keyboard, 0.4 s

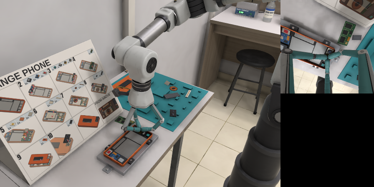R 14 622 649, 0 100 0, 65 0 76, 5, tips 0 -7 165, 8 5 166, -8 5 166. Base. Camera 626, 1 56 83, 100 -3 0

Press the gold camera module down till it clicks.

> d1 f14 x5
